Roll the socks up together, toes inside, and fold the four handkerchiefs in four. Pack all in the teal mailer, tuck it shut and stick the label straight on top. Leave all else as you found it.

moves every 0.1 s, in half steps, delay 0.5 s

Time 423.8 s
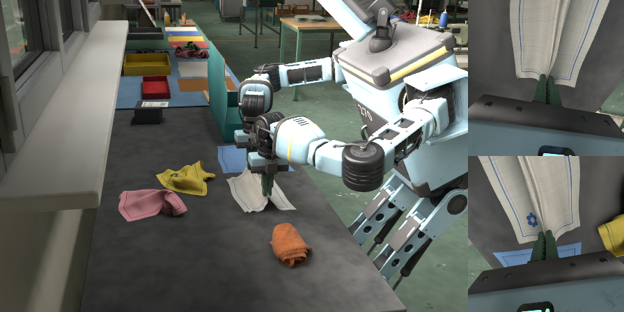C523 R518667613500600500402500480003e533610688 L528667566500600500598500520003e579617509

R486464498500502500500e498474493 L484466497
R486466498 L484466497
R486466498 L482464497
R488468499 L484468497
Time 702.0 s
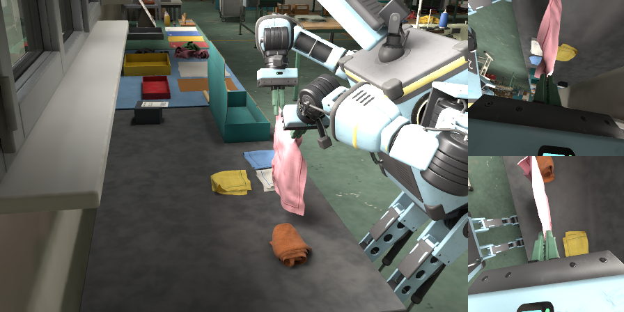C523 R536611581506593463402500482002e541564677 L543611542487569571402501481002e604590450

hold
hold
hold
hold
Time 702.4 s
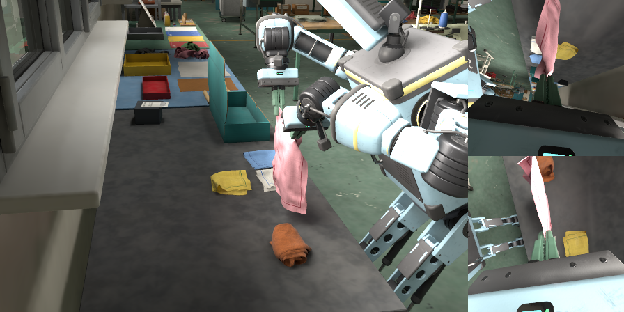C523 R536611581506593463402499482002e541564677 L543611542487568572402500482002e604590450

hold
hold
hold
hold
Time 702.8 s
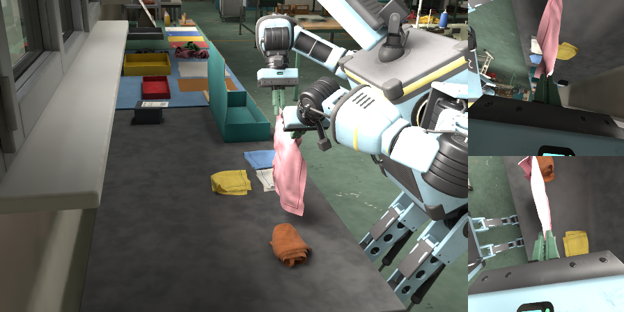C523 R536611581506593463402499482002e541564677 L543611542487568572402500481002e604590450

hold
hold
hold
R500510500 L501508502
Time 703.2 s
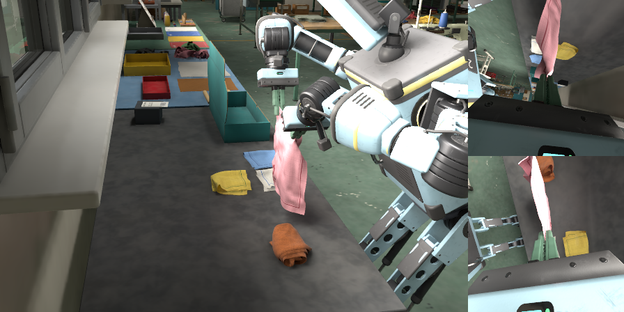C523 R536611581506593463402500482002e541564677 L543611542487568572402500481002e604590450

R500520500 L501518504502500501500
R499522502501500498500 L501522504
R499522502 L501520502502502501500e505502497
R499522502 L501520502
R497522503 L499520504
R487522500 L491522502
R480522496 L480522498
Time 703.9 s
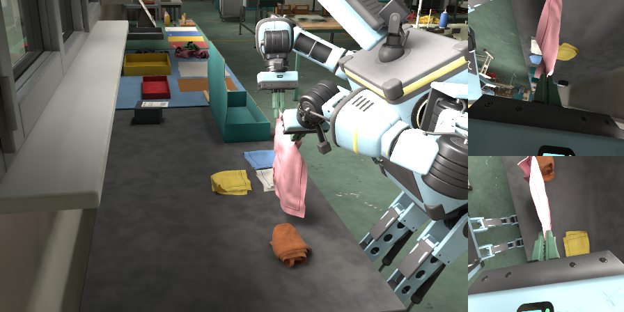C523 R536614581507593463402500482002e540566677 L543614542486567573402500481002e604591450

R476522495 L474522495
R476522495e496504493 L476522495
R476522495e496504493 L478520496
R476522495e494510492 L476520495
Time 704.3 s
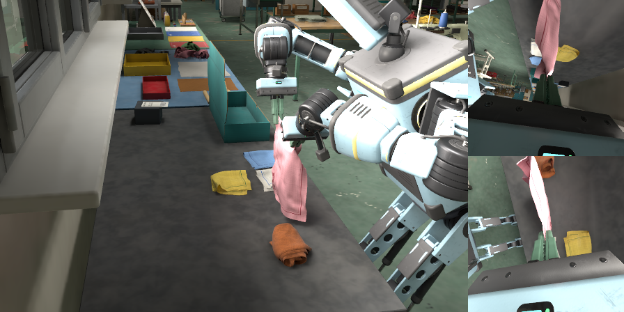C523 R535619582507593463402500482002e539568678 L542619543487567573402500482002e604592450

R470526495e492516491 L470526495
R464528494e491518489 L464528494
R462528493e489522486 L462530493
R462530493e489522486 L462530493
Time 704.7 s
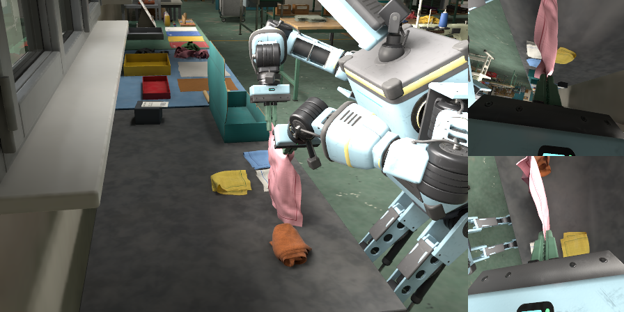C523 R530623581507593463402501482002e538570677 L537623542487567573402500482002e602594451

R462530493 L462530493
R462530493 L462530493
R462534495 L462534493
R462534493 L462534493
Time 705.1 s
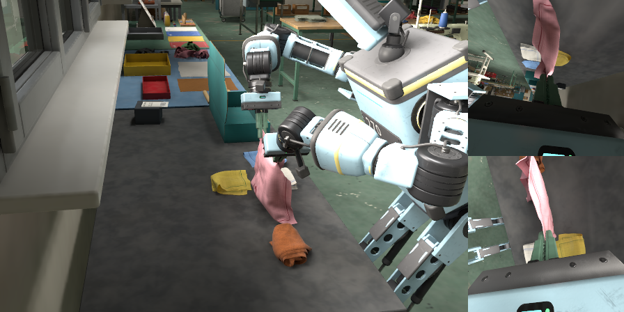C523 R523629579507593463402501482002e537573674 L531628541487567573402500482002e598596453

R464534494 L462534493
R464534494 L464534494
R462534493 L464534494
R462536493e494518479 L462536493
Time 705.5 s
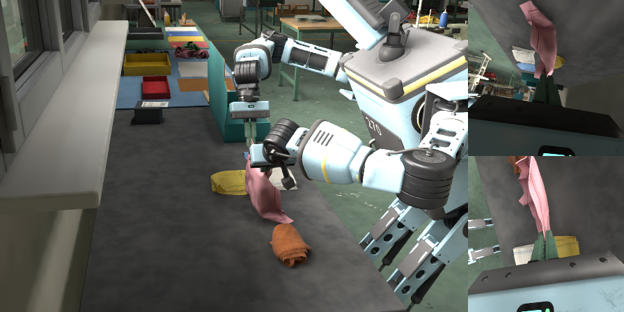C523 R515636578507593463402501482002e534578671 L522635539487567573402500482002e594599455

R462538493 L462538493e475514520
R462540493 L462540493e477514520
R462540493 L462540493e477518522
R464542494 L464544494e476522524
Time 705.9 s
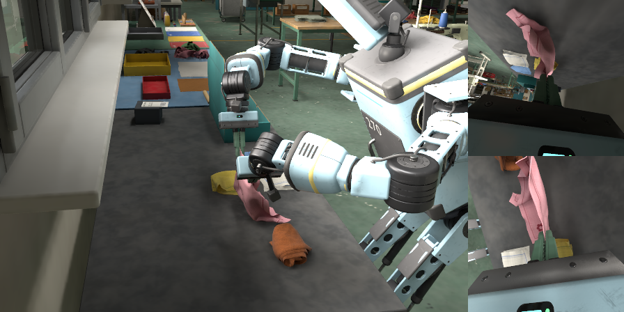C523 R507643577507593463402501482002e533584667 L514642538487567573402500482002e589603459

R462542493 L462542493
R462542493 L462542493
R464544494 L464542494
R466544494 L466544494
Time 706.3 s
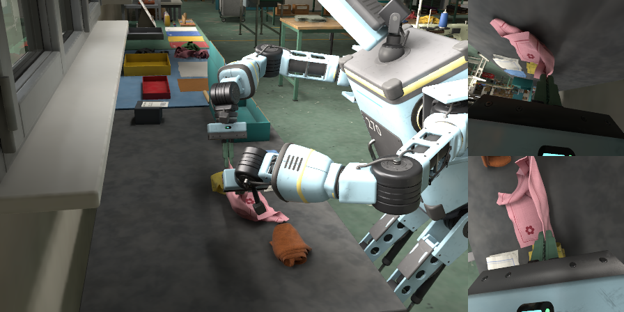C523 R498653575508593463402501482002e531590661 L505652536487567573402500482002e582608465

R468544495 L468546495
R468542495 L468544495
R474534495 L472532496
R478526496 L480524496
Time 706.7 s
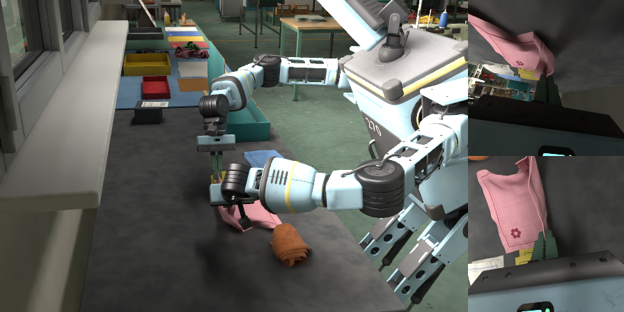C523 R491661574508593463402501482002e530595656 L498660535487567573402500482002e578612469

R482520497 L482518497
R484518497 L484516497
R490512499 L490510499
R496504499502500501500
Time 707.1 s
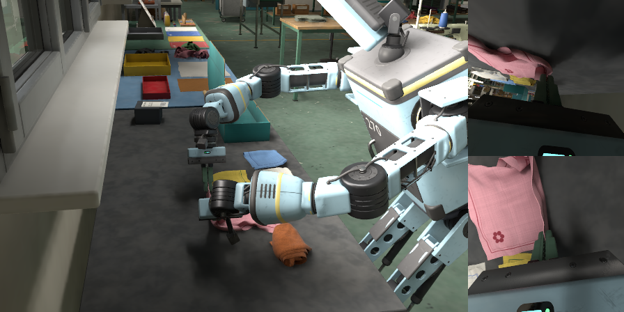C523 R484670572508593463402501482002e530603649 L491669534487567574402500482002e572617477

hold
hold
hold
hold
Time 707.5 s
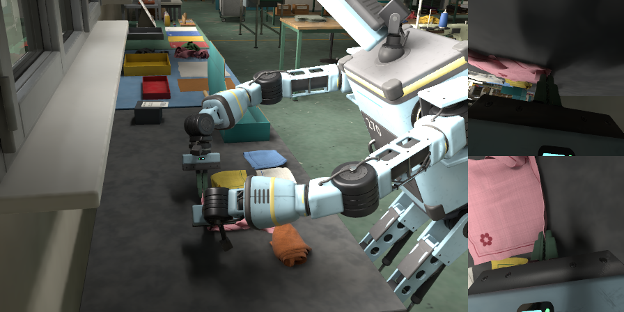C523 R480674572507592463402501482002e531607644 L487673533487567573402500482002e569620483

R498500499500500500513 L499500498500500500511
R496498499500500500528 L497500497500500500524
R496498499 L497498497
R496496499500500500523 L497496497500500500519
R496496499 L497496497
R496494499500500500504 L497496495498500499504
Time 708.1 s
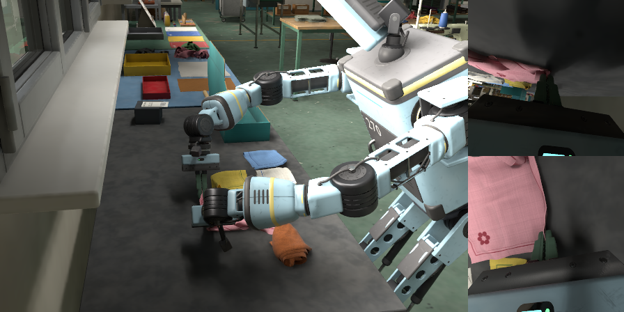C523 R480674572507593463402500482002e531607642 L487673533487567573402500482002e569620483

R496486501502500501500 L498486491492506500500
R498474501504500501500e499476498 L500472487484512499505
R497466503506500502500 L500464487482516499500
R497466503506500502504 L500466487482516499504
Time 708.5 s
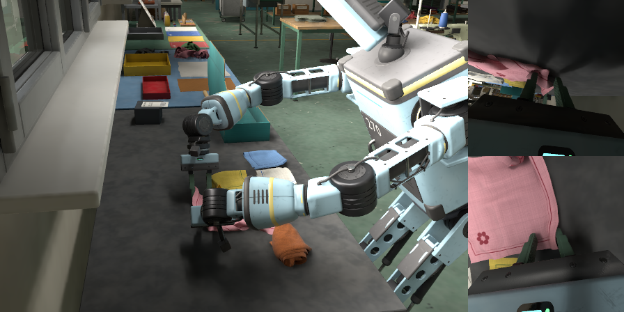C523 R479674571507593463402500482045e531607641 L486673532487567573402500482040e568620484

R497470503506500500500 L500468485482516497500
R497470503506500500500 L500468485482514497500
R498480501504500501500 L500480492488508499500
hold
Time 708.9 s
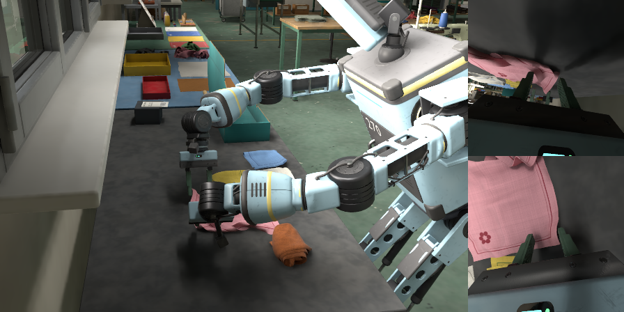C523 R478670572506594465402500482048e531603640 L486668530491572568401499488049e566614486

hold
hold
hold
R514496502500510500500 L503498505491510502500
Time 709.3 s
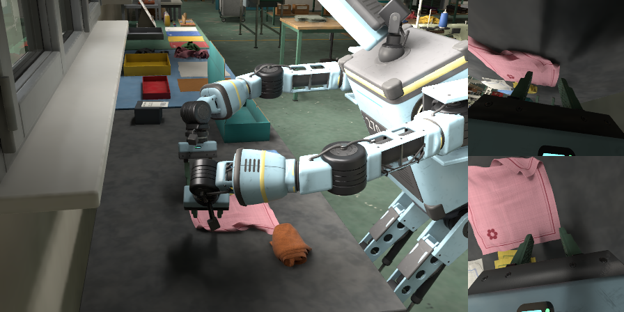C523 R477664572506595469402500482052e531600640 L486662528499580560400500498053e563609489

R528492504500520500500 L505496510484520504500
R535488510500522500500 L504492514480524505500
R535490510502522501500e498470543 L505492510480522505500e488474519
R533490508502524501500e500468535 L505492510480522505500
R536490506501524498500e501472532 L506494508480522505500
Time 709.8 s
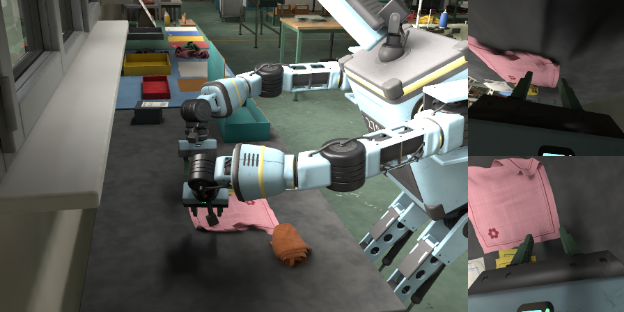C523 R478663572506595470401500483052e530599641 L486662527500582558400500500053e562608490

R536492506501522498500e504474530 L505494512480524505500
R533490508500522500500 L505492510480524505500
R533490508500522500500 L504492509480522505500
R534492506501522498500 L504492509480522505500
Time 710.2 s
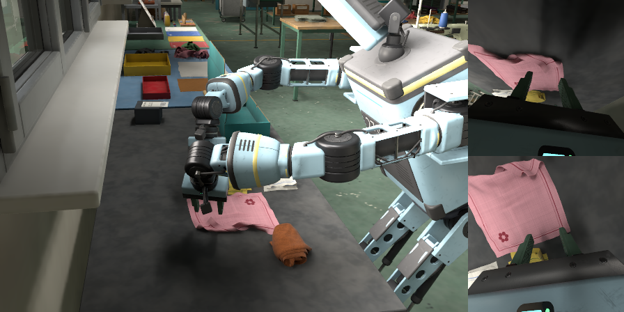C523 R484661574501595470400500498052e530595650 L487660530505588547401498515053e560604493

R535496496501526498500 L499498512484524506500
R535502487501530498500 L490502514487526509500
R534504483500530500500e503474484 L488506513488526511500
R534506483500530500500 L488506513488526511500
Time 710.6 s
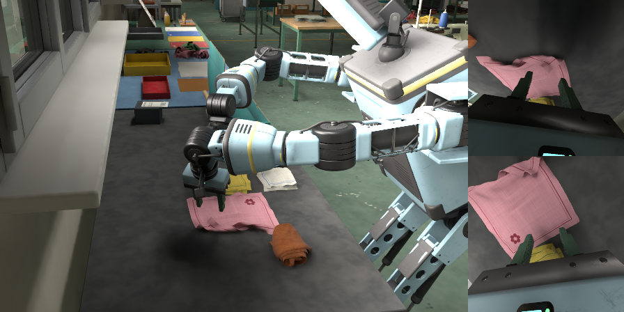C523 R492659575495596471401500516052e530589656 L488659532509595531405498532053e558600497

R534504485501530498500 L488506513488526511500
R536506485501530498500 L487504515488526511500
R534504485502532499500 L487504515488526511500
R534504485502532499500 L487504515488526511500
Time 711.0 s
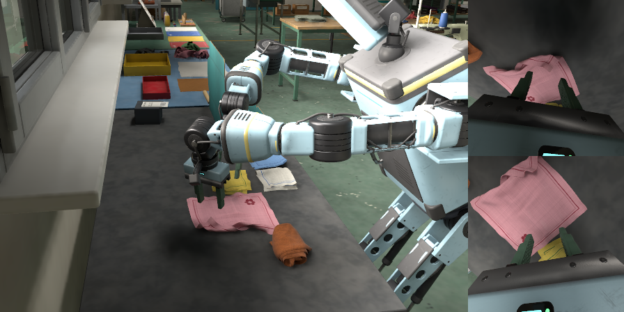C523 R500658574490596473407501537052e531582657 L487658535508598516414498551053e556597503

R534504483501530498500e505482470 L488506513488526511500
R536504483501530498500e507482469 L488504513490524514500e496490507
R536506485500530500500e505486468 L487504515490524512500e497488512
R536504485500530500500e506488466 L485502514488526511500
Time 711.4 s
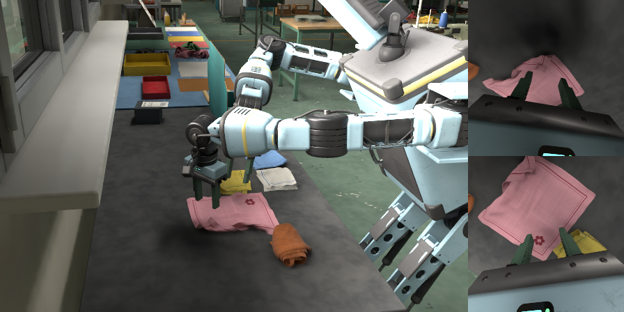C523 R507659571485596476417501555052e532580654 L485659537503600508424497565053e555597506

R536506485501532498500e506490464 L487506517488526511500
R534506483501532498500 L485504514490526512500
R529512479501530498500 L485510514492524512500
R523518478501528498500 L485516514494524513500
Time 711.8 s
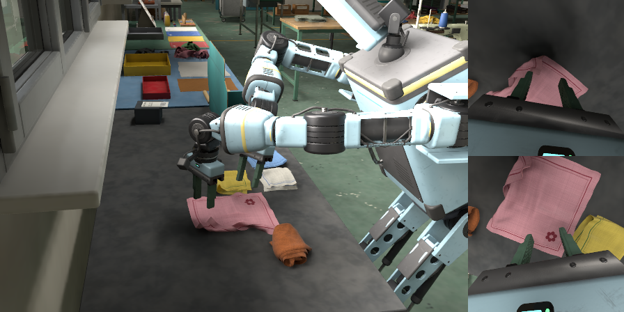C523 R515660567480596482434500575052e533575645 L482660541493600499440497580053e554595509

R519518476501526498500 L485518514497524512500
R519520476501526498500 L485518514497522512500
R521520477501528498500 L483518514497522512500
R519518476500526500500 L485516514497522512500
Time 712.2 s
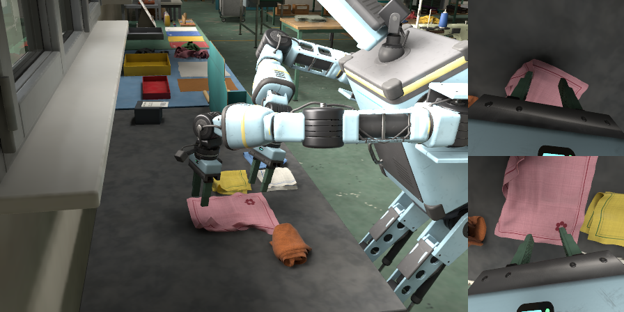C523 R523662564477597488453500588052e534574637 L479662544484598493458500591053e554595511

R513512485500516500500 L491510508498514508500
hold
hold
hold
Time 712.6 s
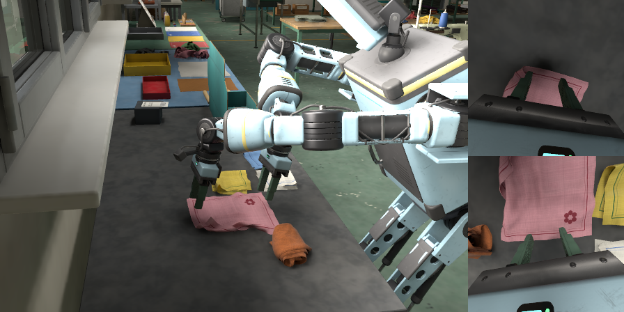C523 R527666559477597494473500596052e535577629 L475666547474596493474500597053e554597512

R499510502e501500498 L501510498
R500520506e498506499 L503522497501500498500
R500526506498498501500e496510499 L503528497
R498526506 L503526497501500498500
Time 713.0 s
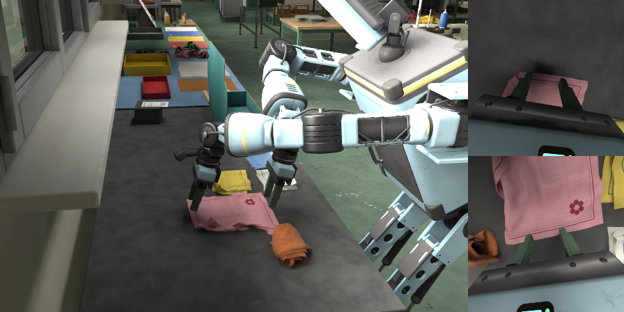C523 R529668557476597496483500598052e536578626 L474667548469595494482500598053e554598511

R500526506 L503524497
R498524506499500502500 L503522497
R499516504 L503516497
L501506498
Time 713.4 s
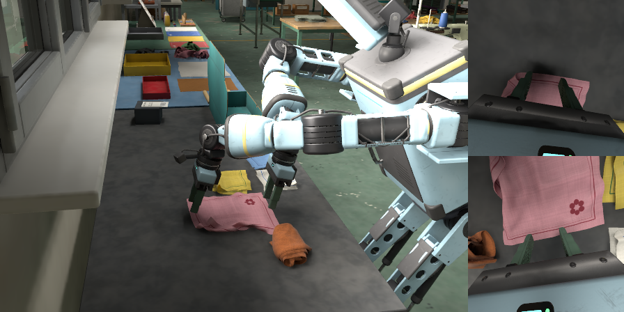C523 R529670557476597496482500598052e536579625 L474670548470595495482500598053e554599511

hold
L499500502501500498500
hold
L500500500
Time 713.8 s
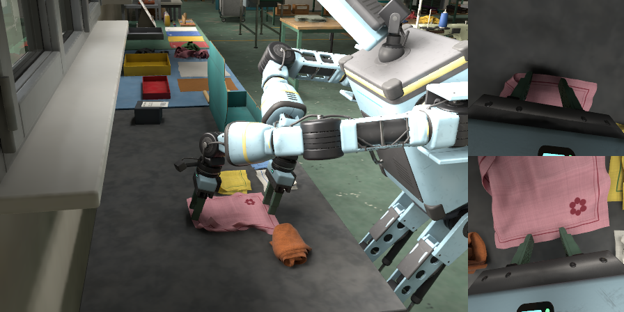C523 R529676559475597495482501598052e535582625 L475676547471595495482500598053e554603511

hold
L501500498
R500502500 L501504498
R500504500 L501506498
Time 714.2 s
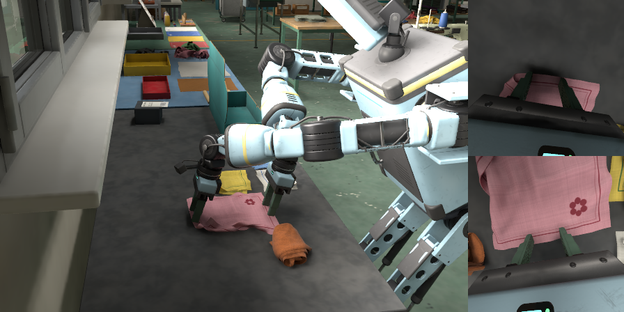C523 R529676559475597495482501598052e535582625 L475676547471596495482500598053e554603512

R502506501 L501508498
R502506501 L501508498
R500506500 L500508500
R500506500 L502508501
R500508500 L502510501
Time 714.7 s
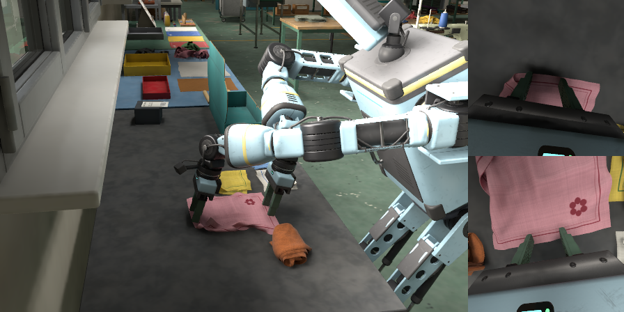C523 R529677559475597495482501598052e535582625 L475676547471596495482500598053e554603512

R500508500 L500510500498500499500
hold
R500506500500500500494 L500510500500500500493
hold
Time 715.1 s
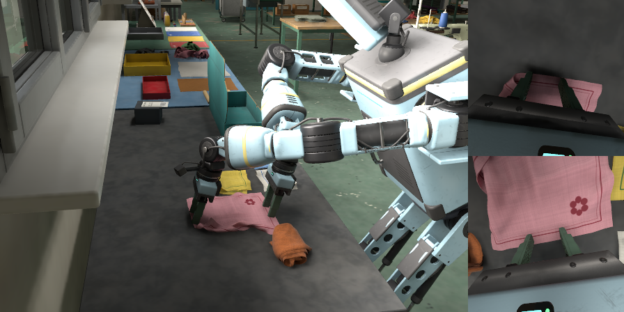C523 R529678559475597495482501598052e535583625 L475677547471596495482500598053e554604512

hold
hold
R498506499499500498495 L500510500499500498496
hold
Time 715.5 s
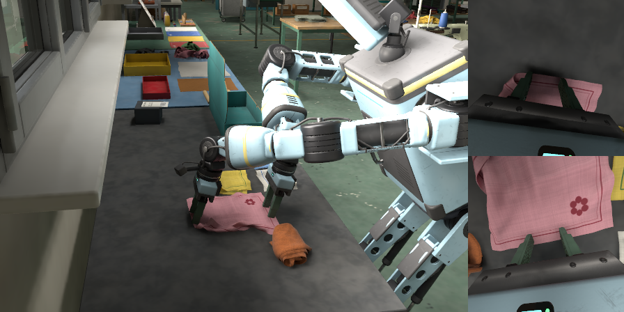C523 R529678559474597495482500598052e535583625 L475677547471595494482500598052e554604512

hold
L502508499
R500506500500500500495 L502510499500500500495
hold
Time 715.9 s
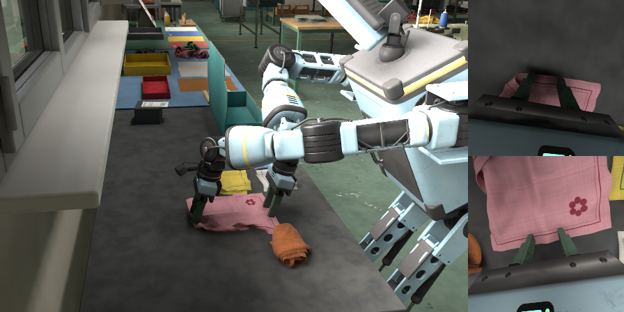C523 R529678559474596495482500598046e535583625 L475677547470595495482500598046e554604512

hold
hold
R500504500500498500495 L501508498499500498495
hold
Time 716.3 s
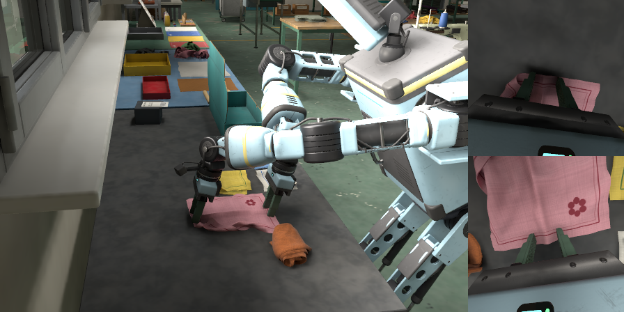C523 R529678559475597495482500598037e535583625 L475677547471596495482500598037e554604512

R498506499498500499500 L500510500
hold
R500506500500500500496 L501510498500500500495
hold
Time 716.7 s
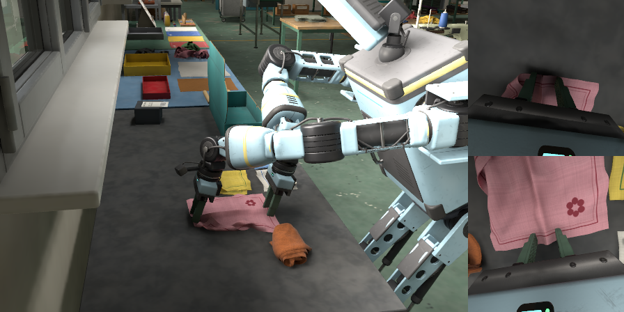C523 R529678559475597495482500598032e535583625 L475677547471595495482500598033e554604512

L501510498
hold
R500506500501500498494 L501510498498500499495
hold
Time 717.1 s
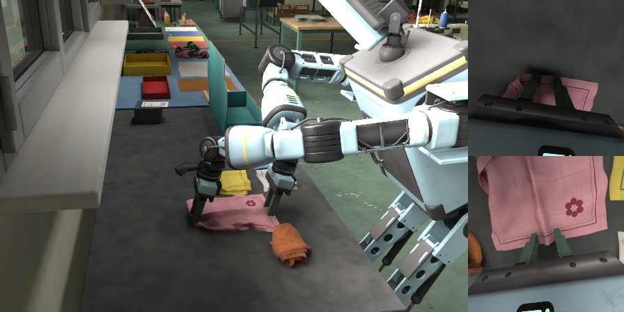C523 R529678559475597495482500598028e535583625 L475677547471596495482500598028e554604512

R501506498498500499500
L501510498501500498500
R500506500500500500496 L501510498501500498495
hold
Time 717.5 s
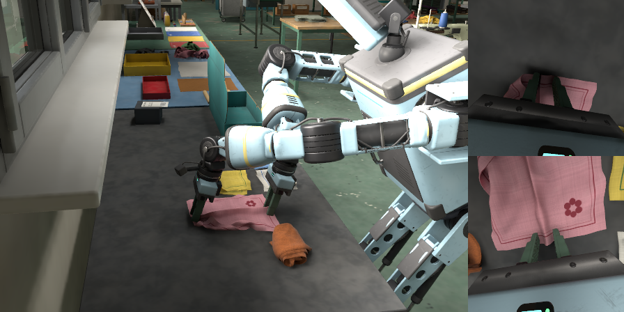C523 R529678559474597495481500598023e535583625 L475677547471595495482500598023e554604512

hold
hold
R498506499501500498494 L500510500498500499495
hold
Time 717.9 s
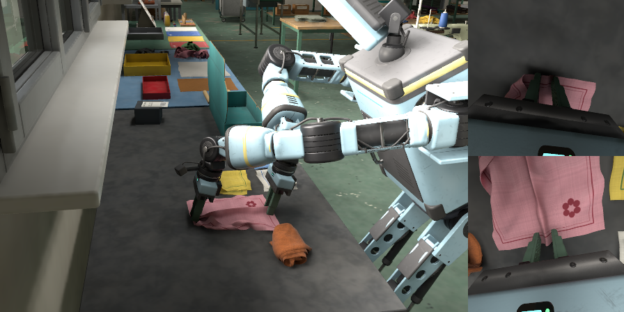C523 R529678559474597495482501598019e535583625 L475677547471595495482500598018e554604512

R500506500
hold
R500506500500500500497 L502510501501500498496
R500506500500500500497
hold
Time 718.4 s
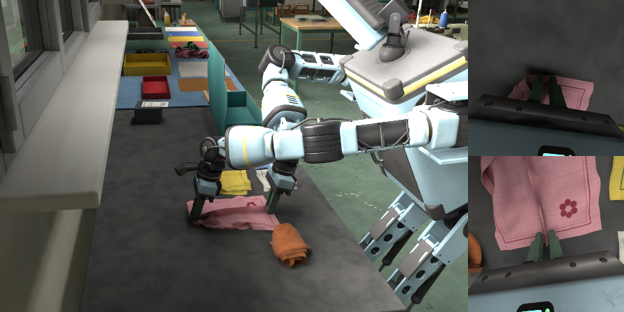C523 R529678559475597495482500598013e535584625 L475677547471595494481501598013e554604512

hold
R500506500500500500497 L501510498500500500496
hold
R500508500500498500504
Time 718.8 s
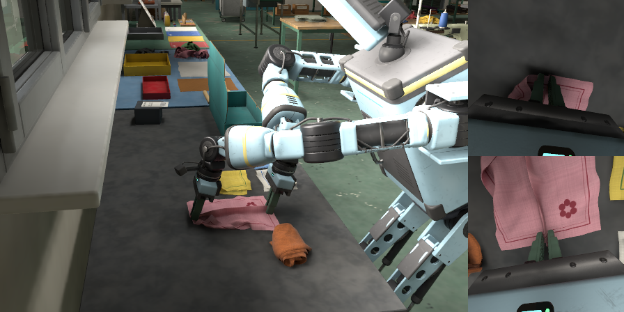C523 R529678559475597495482500598010e535583625 L475677547471595494481500598010e554604512

R500506500 L501510498
R500506500501500498495
hold
hold
hold
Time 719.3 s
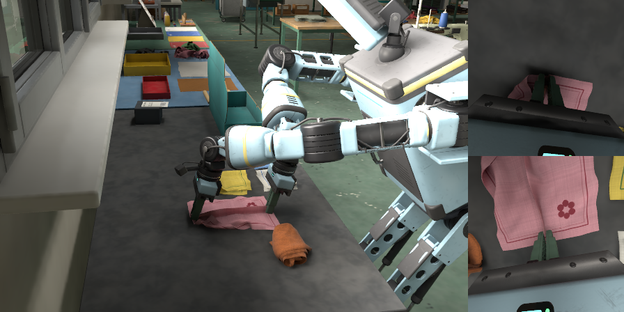C523 R529678559474597495482500598004e535583625 L475677547470595494481500598008e554604512

hold
hold
hold
hold
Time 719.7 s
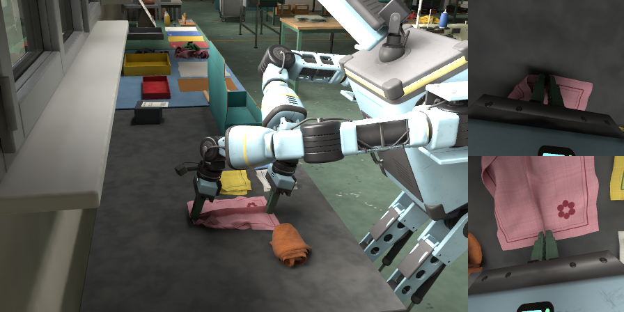C523 R529678559475597495481500598003e535584625 L475677547470595494481500598008e554604512

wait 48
R499496502500500500500 L502500499
R498484501 L505488497499502498500
R498474499 L502480499501502498500
R501472498 L502474501501502498495
R500472500 L504472501
R500472500 L504472499
R503468503500498500500 L507468496501496498500
R509462505501494498500e504468514 L510462493501492498500
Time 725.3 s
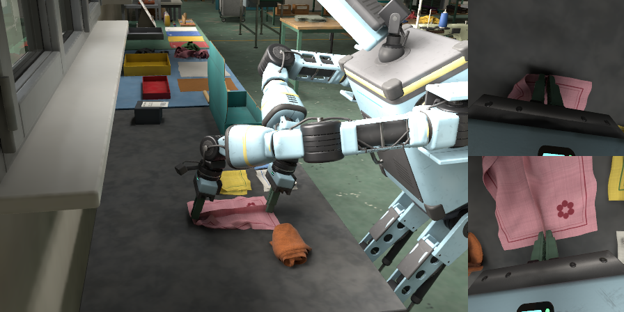C523 R529677559475597495481500598003e535583626 L475676547471596494482501598003e554603511

R510458507501492498500 L515458490501490498500
R512458508501490498500 L515458490501490498500e505468483
R510458507501490496500 L515458492501490496500e506466487
R510460507501490496500 L515460492501492496500
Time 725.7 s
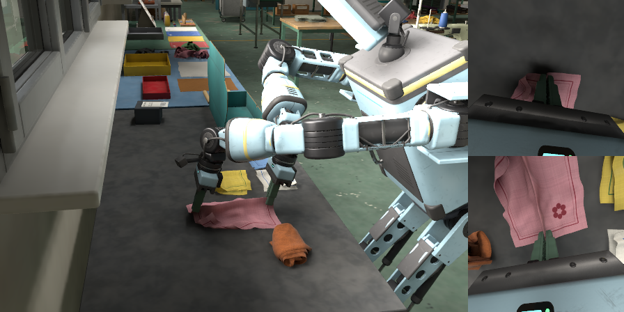C523 R529670559475597495481500598003e535579627 L476670547472596495483501598002e555600509

R510460507501492498500 L515460490501492498500
R510458507502492499500 L515458492501490498500
R512460508503492497500 L514458494501490496500
R512460508501490498500 L515460492501490496500
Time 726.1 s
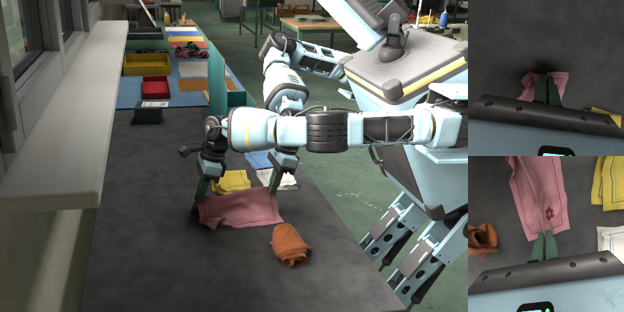C523 R531661560476597493476501597003e536573631 L479661545473596493476500597002e555594505

R510460507501490498500 L515458492501490498500
R508462507501492498500 L515462492501492498500
R507476504501494498500 L508476494
hold
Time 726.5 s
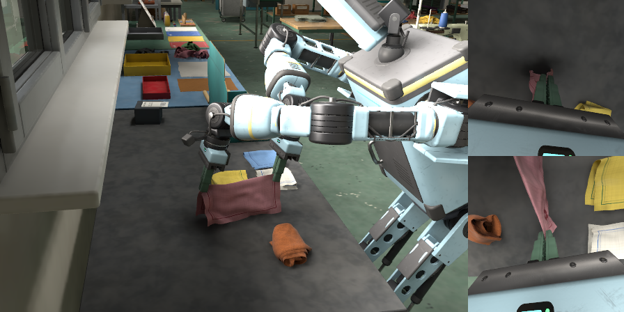C523 R534651562479597493469500595003e537567636 L483651543476597492469500595002e557587502

hold
L500502500500498500500
L500500500
hold
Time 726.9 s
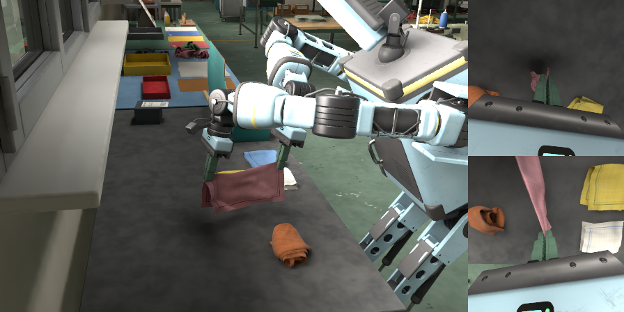C523 R536643563480598492462500593003e538564639 L486642541478597491463500593002e559583499

hold
hold
hold
hold
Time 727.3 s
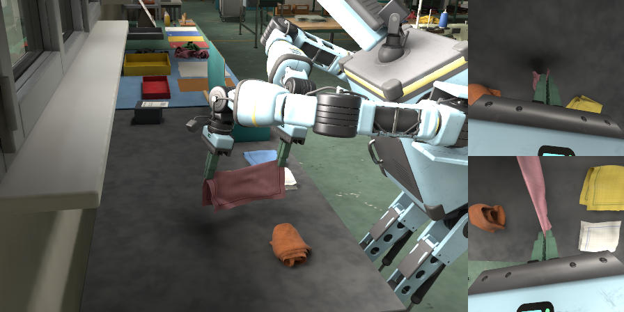C523 R536642563481598492462500592003e538564639 L486642541478597491462500593002e558583499

hold
hold
hold
R502500499e504494495 L502500499
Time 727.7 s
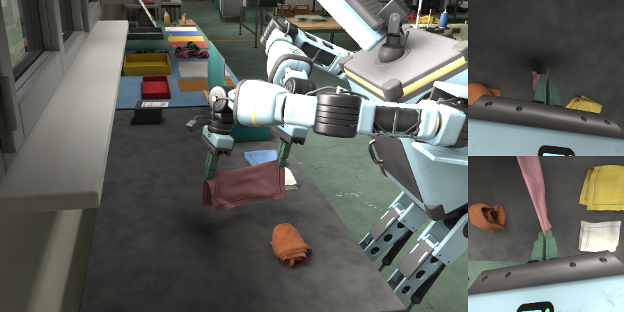C523 R536643563481598492462500592003e538564639 L486642541478597491462500593002e558583499

R514502487e504494485 L514502487498500501500e509488484
R526502474499500498500e504502472 L526502474495500503500
R533504466e505502468 L532502468
R533506466499500498500e505504468 L532504468498498501500
R532504468497498497500e507502469 L530504469497498503500
R532504470497498495500 L531504472495498503500
R532504470 L532504470495498503500
